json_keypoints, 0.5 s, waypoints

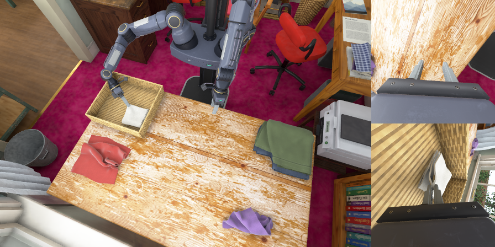R 569 -372 818, 43 68 -59, 32 49 81, 4. L 493 172 944, 33 -6 -94, -89 -35 -29, 49. Base. Camera 1000 219 1837, -38 -17 -91, -33 94 -4
{"right": {"points": [516.9, -453.7, 889.0, 565.0, -377.8, 808.4, 572.8, -365.8, 828.0]}, "left": {"points": [452.9, 178.4, 1056.6, 462.3, 159.3, 933.6, 523.9, 183.7, 954.0]}, "base": [0.0, 0.0, 0.000]}

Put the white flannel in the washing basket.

{"right": {"points": [515.7, -453.4, 877.3, 563.2, -376.3, 798.0, 569.5, -366.2, 814.0]}, "left": {"points": [453.1, 178.4, 1056.7, 462.5, 159.2, 933.6, 524.1, 183.6, 954.0]}, "base": [0.1, 0.0, 0.000]}
